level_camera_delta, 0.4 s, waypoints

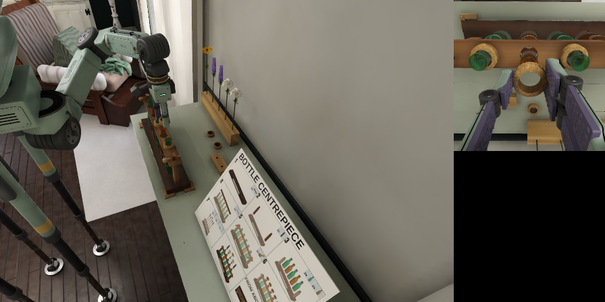R -184 553 710, 1 100 1, -42 0 91, 35. Base. Camera 781, 4 70 71, 100 -6 0

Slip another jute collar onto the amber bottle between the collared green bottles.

R492514495499500501490 B500500500
